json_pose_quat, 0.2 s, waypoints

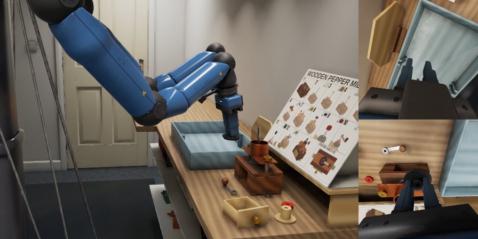R 579 107 179, 20 4 -98, -20 98 0, 23. L 648 364 202, 29 -7 -96, -93 -24 -26, 25. Base. Camera 192 -1075 505, 17 96 -23, 99 -17 2
{"right": {"position": [0.579, 0.107, 0.179], "rotation": [0.102, -0.101, 0.990, 0.012], "gripper": 0.023}, "left": {"position": [0.648, 0.364, 0.202], "rotation": [0.062, -0.775, 0.614, -0.137], "gripper": 0.025}, "base": [0.000, 0.000, 0.000]}

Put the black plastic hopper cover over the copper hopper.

{"right": {"position": [0.612, 0.104, 0.219], "rotation": [0.105, -0.079, 0.991, 0.007], "gripper": 0.000}, "left": {"position": [0.648, 0.364, 0.203]}, "base": [0.000, 0.000, 0.001]}
